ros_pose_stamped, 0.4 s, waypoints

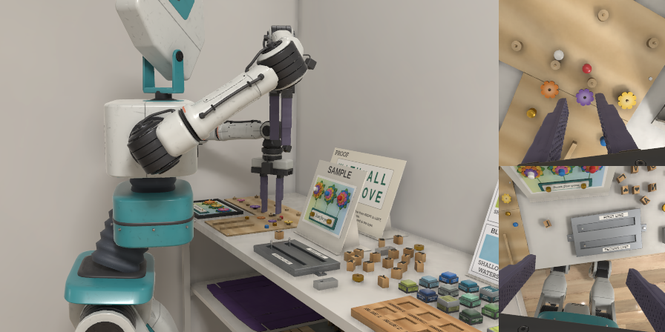R 371 31 304, 0 0 -100, 0 -100 0, 128. L 412 329 40, -1 0 -100, 78 -62 0, 39. Base. Camera 59 -1370 448, 16 98 -15, 99 -16 0
right_pose: {position: {x: 0.3714, y: 0.0309, z: 0.3042}, orientation: {x: -1.000, y: 0.000, z: -0.001, w: 0.000}}
right_gripper: {position: 0.1280}
left_pose: {position: {x: 0.4124, y: 0.3292, z: 0.0405}, orientation: {x: -0.901, y: -0.434, z: 0.003, w: 0.000}}
left_gripper: {position: 0.0391}
base: {forward: 0.0000, left: 0.0000, turn_left: 0.000}

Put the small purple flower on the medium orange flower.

right_pose: {position: {x: 0.3712, y: 0.0310, z: 0.3042}, orientation: {x: -1.000, y: 0.000, z: 0.000, w: 0.001}}
left_pose: {position: {x: 0.4164, y: 0.3246, z: 0.0334}, orientation: {x: -0.904, y: -0.427, z: -0.001, w: -0.001}}
base: {forward: -0.0001, left: 0.0000, turn_left: 0.000}
